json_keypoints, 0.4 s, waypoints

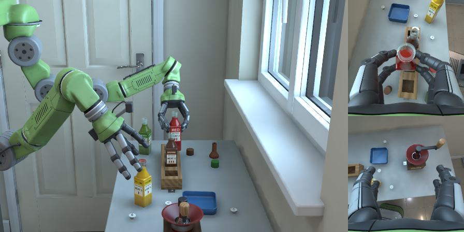R 639 -183 240, 60 12 -79, 20 -98 0, 126, tips 18 -74 147, 18 74 147, -18 74 147, -18 -74 147. L 618 296 156, 25 -61 -75, -93 -36 -1, 35, tips 18 25 145, 18 -26 145, -18 -26 146, -18 25 146. Base. Camera 1005 -1178 719, -24 92 -32, 97 26 1
{"right": {"points": [566.4, -197.8, 334.8, 624.1, -111.5, 240.1, 653.5, -254.6, 240.3], "thumb": [18.4, -73.9, 146.7], "index": [18.4, 73.7, 146.7], "middle": [-18.4, 73.7, 146.7], "ring": [-18.4, -73.7, 146.7]}, "left": {"points": [588.7, 369.5, 246.1, 592.8, 285.9, 155.8, 644.0, 305.6, 156.6], "thumb": [18.0, 24.7, 145.3], "index": [18.4, -26.1, 145.3], "middle": [-18.4, -25.6, 145.6], "ring": [-18.4, 25.3, 145.6]}, "base": [0.0, 0.0, 0.000]}

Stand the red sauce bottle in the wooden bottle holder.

{"right": {"points": [566.9, -198.1, 334.4, 624.6, -111.7, 239.7, 654.0, -254.9, 239.9], "thumb": [18.4, -73.8, 146.7], "index": [18.4, 73.6, 146.7], "middle": [-18.4, 73.6, 146.7], "ring": [-18.4, -73.6, 146.7]}, "left": {"points": [577.6, 370.4, 238.0, 583.2, 288.9, 147.9, 621.2, 301.1, 148.1], "thumb": [18.2, -9.4, 128.1], "index": [18.4, 20.7, 118.7], "middle": [-18.4, 22.3, 117.8], "ring": [-18.4, -21.8, 117.8]}}
